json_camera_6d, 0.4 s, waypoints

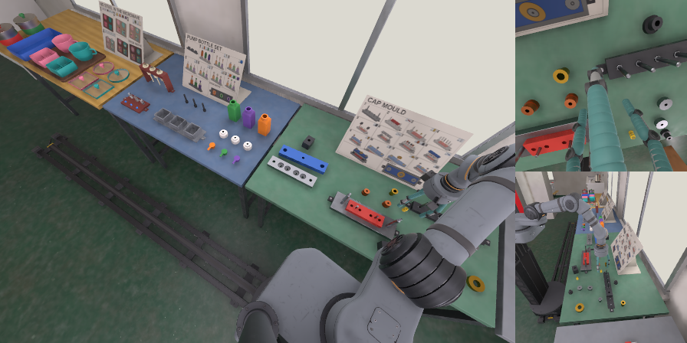R 653 142 874, 0 50 87, 100 3 -2, 86. Base. Head 40 60. Camera 891, 0 -50 -87
{"arm": {"position": [0.653, 0.142, 0.874], "rotation": [0.032, -0.867, 0.498, 0.999, 0.028, -0.015], "gripper": 0.086}, "base": [0.000, 0.000, 0.000], "head": [0.699, 1.052]}

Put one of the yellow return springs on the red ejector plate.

{"arm": {"position": [0.653, 0.157, 0.896], "rotation": [0.032, -0.866, 0.499, 0.999, 0.029, -0.014], "gripper": 0.039}, "base": [0.000, 0.000, 0.000], "head": [0.699, 1.052]}
